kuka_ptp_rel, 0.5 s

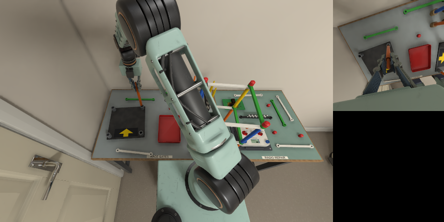R joints -37 46 -8 82 7 53 28, 521 306 221, 0 0 -100, -2 -100 0, 14. Torso joints 447. Base. Head 0 57. Camera -10 135 809, 54 0 -84, 0 -100 0

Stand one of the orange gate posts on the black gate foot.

PTP_REL {A1 0.06, A2 0.63, A3 0.08, A4 -0.01, A5 0.07, A6 -0.61, A7 -0.04}
GRIP(7.7)
